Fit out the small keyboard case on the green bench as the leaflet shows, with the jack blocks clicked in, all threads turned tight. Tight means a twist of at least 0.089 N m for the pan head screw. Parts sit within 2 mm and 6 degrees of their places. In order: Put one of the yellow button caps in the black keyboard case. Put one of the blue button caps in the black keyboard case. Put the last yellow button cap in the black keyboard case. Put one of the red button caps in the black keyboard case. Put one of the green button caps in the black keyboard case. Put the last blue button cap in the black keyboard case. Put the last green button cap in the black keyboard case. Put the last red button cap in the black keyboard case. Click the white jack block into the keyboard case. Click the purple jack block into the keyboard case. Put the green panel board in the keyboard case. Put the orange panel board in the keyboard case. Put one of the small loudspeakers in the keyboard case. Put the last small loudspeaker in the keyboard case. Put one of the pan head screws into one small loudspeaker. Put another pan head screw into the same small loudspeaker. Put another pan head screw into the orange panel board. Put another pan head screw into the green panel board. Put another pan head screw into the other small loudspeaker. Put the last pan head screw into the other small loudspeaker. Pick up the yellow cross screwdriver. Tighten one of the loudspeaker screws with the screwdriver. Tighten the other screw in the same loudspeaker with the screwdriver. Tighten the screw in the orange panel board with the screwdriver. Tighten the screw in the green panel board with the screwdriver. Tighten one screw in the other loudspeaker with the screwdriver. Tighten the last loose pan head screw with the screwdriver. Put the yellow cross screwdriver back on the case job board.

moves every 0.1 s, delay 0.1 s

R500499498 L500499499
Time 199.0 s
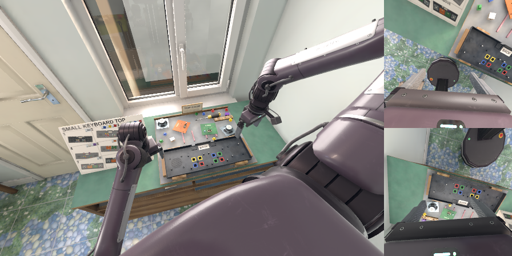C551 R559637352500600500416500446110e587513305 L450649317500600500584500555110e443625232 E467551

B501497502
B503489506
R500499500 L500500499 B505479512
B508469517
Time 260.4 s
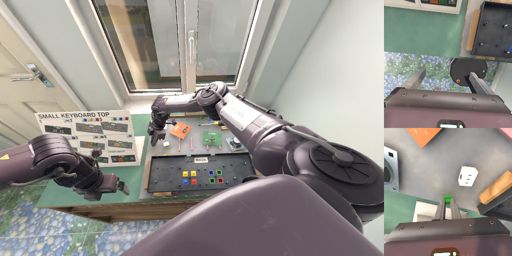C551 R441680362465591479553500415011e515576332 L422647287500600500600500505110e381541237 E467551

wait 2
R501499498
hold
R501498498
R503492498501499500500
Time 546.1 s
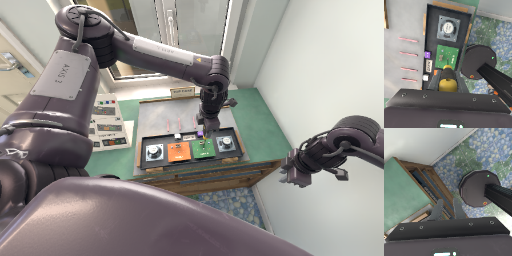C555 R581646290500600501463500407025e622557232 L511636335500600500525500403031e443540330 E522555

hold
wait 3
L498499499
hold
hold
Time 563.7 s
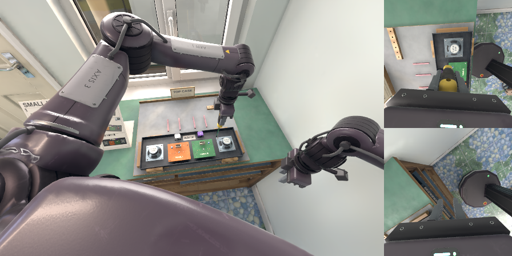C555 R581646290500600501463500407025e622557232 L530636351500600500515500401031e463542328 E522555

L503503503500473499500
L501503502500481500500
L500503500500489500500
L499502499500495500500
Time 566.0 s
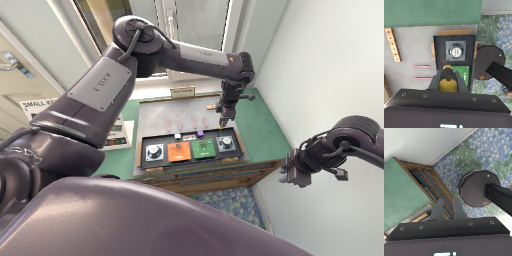C555 R581646291500600501463500407025e622558232 L532641352500600500481500402031e467542327 E522555

L498502499500555500500
L498502498501554500500
L497502498501554500500e503496498
L497502499500555500500e501502500
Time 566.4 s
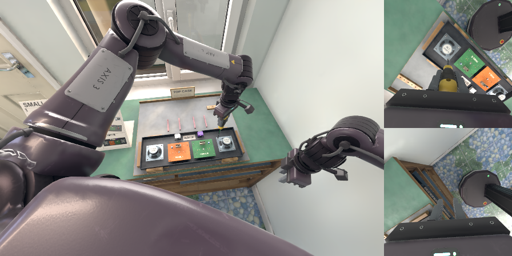C555 R581646291500600501463500407025e622558232 L531641352500600500415500447031e469537325 E522555

L497502500500554500500e500504501
L497502500500554500500e501505501
L497502500501555500500e501502500
L497502500501555500500e501502500
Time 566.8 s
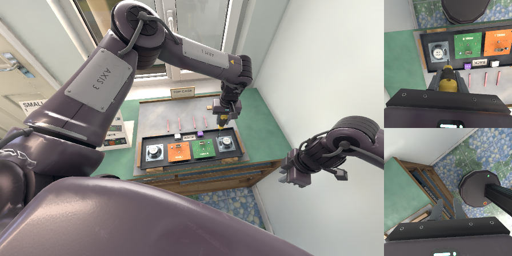C555 R581646291500600501463500407025e622558232 L531641352500600500403500525031e468537325 E522555

L497502500501554500500e502503500
L498502501500554500500e502503500
L498502501500554500500e502503500
L498502501501555500500e502500499
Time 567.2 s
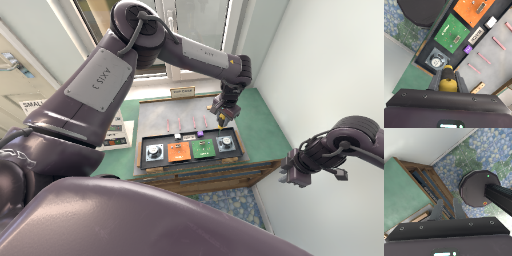C555 R581646291500600501463500407025e622558232 L531641352500600499452500588031e468537325 E522555

L498502500501555499500e502502500
L498502501501554500500e502503500
L499502501500554500500e502504500
L499502501500554500500e502504500
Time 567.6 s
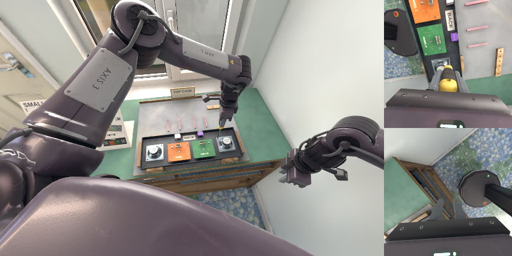C555 R581646291500600501463500407025e622558232 L531641352500600500532500595031e469537325 E522555

L499502500501554499500e502502500
L499502500501554499500
L499501500501551500500
L499498500501532500500
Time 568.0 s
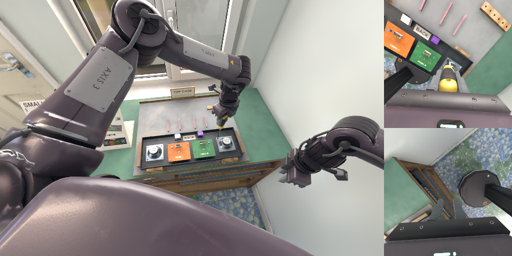C555 R581646291500600501463500407025e622558232 L531641353500600500590500544031e470534324 E522555

L499495500500508500500
L498494500500479500500
L498496499500457500500
L497499498500449500500
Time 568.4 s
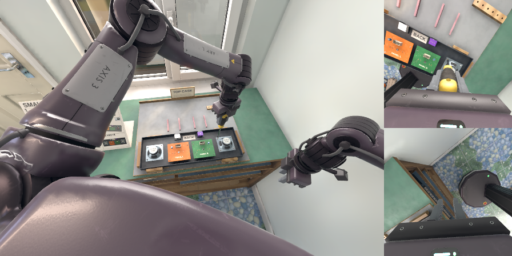C555 R581646290499600500463500407025e621557232 L531640352500600500577500564031e468535325 E522555

L498499498500447500500
L498499499500446500500
L498499499500446500500
L498500498501446500500
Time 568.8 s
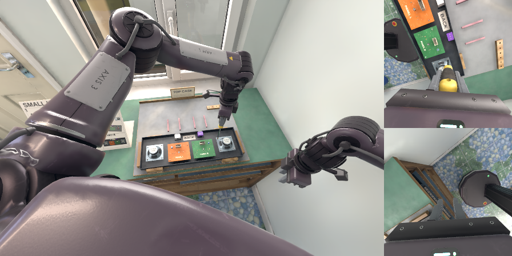C555 R581646290500600501463500407025e622557232 L530640352500600500506500600031e466542327 E522555

L499499498501447500500
L499499498500447499500e498511502
L499499498500446499500e502506500
L499499498500446500500e502505500
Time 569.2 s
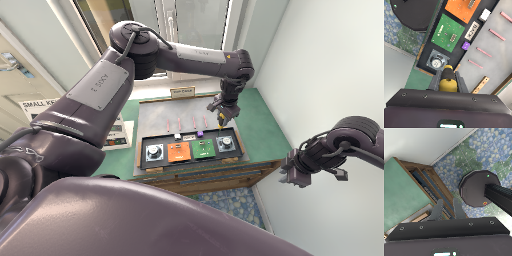C555 R581646290500600501463500407025e622557232 L530640352500600500431500573031e464545328 E522555

L499499498500447500500e505502499
L499500499500447500500e504501499
L500500498500446500500e504502499
L500499499500446500500e504501499
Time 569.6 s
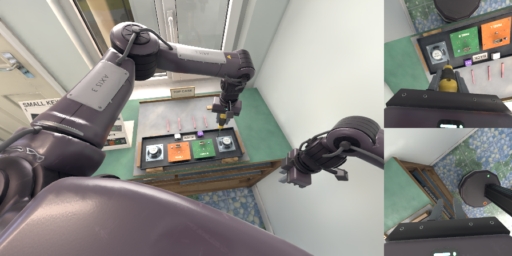C555 R581646290500600500463500407025e622557232 L531640351500600500400500500031e464546328 E522555

L499499499500446500500e504501499
L499499499500446500500e504501499
L500499499500447499500e504501499
L500499500500447499500e504501499
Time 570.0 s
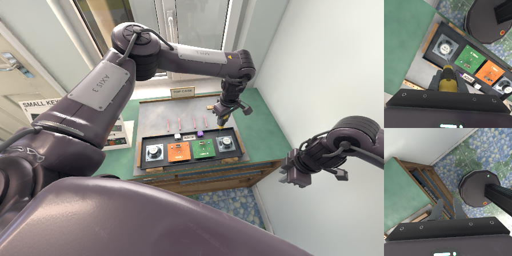C555 R581646290500600501463500407025e622557232 L531640351500600500431500427031e465546328 E522555

L499499500500446500500e504502499
L498499500500446500500e505504499
L499499500500446500500e504502499
L498499500500446500500e504501499
